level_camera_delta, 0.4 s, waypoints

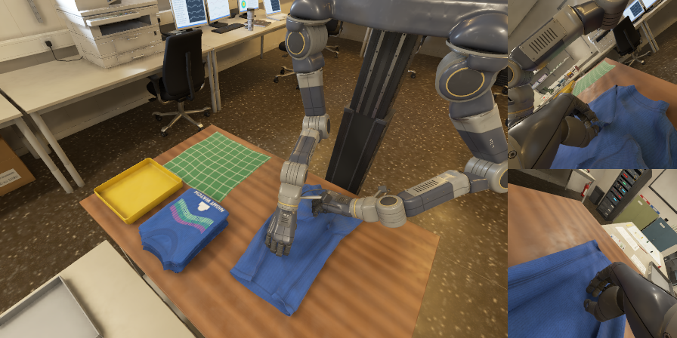R 101 698 399, 0 100 -2, -29 -2 -96, 11, tips 15 34 124, 21 59 125, 4 59 125, -12 59 122, -28 61 109. L 237 686 537, -30 93 22, 74 38 -55, 0, tips 15 -44 123, 21 -57 126, 4 -55 124, -12 -51 122, -27 -53 109. Base. Camera 1514, 1 68 73, 100 -1 0

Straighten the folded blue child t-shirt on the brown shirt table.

R499503502500499500489t501512497i500494498m500498499r500495500l500495500 L500500501t501492497i499509497m500502499r500498500l500500500 B500500500
